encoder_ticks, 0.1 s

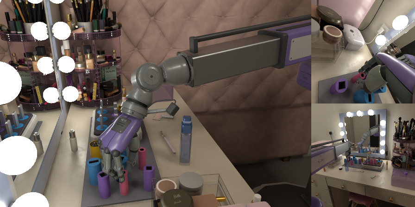R joints -14 83 250 23 -53 -40, 823 268 67, 0 0 -100, 71 71 0, 14, tips 16 33 121, 24 62 123, 6 62 123, -8 31 76, -18 32 68. Torso joints 612. Camera 816 745 447, -13 -91 -40, -99 14 0
1888,2997,250,2311,1448,1592,14,16,33,121,24,62,123,6,62,123,-8,31,76,-18,32,68,612

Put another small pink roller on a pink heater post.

1887,3001,249,2310,1444,1594,0,17,44,117,23,56,121,5,55,120,-8,30,72,-16,31,64,612
